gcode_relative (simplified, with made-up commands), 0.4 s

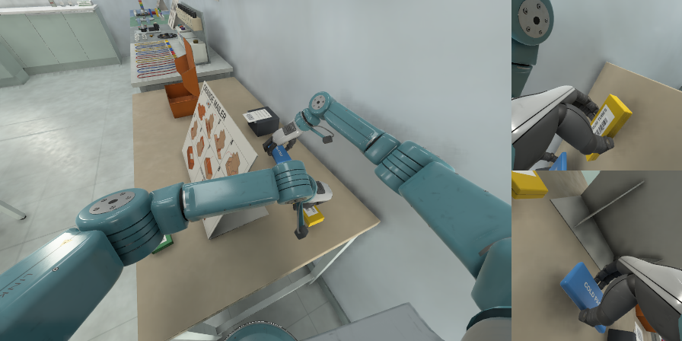R 655 -231 60, 35 2 -94, -4 100 0, 52, tips 15 12 125, 21 79 125, 4 79 125. L 411 -234 60, 29 3 -96, -12 99 0, 42, tips 15 -15 124, 21 -72 125, 5 -72 125. Base. Head -14 47. Camera 164 -19 514, 66 -17 -73, -25 -97 0

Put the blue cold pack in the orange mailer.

T1 G91 G1 X-0.1 Y0.4 Z36.7 A0.0 B0.0 C0.0 S37.0
T1 M100 (thumb) 1.1 11.2 -5.2
T1 M100 (index) -0.3 -7.0 -3.0
T1 M100 (middle) 0.0 -4.1 -1.0
T2 G91 G1 X-15.4 Y-7.0 Z37.0 A0.0 B0.0 C0.0 S27.0
T2 M100 (thumb) 0.9 -13.7 -7.1
T2 M100 (index) 0.1 8.5 -4.1
T2 M100 (middle) -0.6 4.5 -1.1
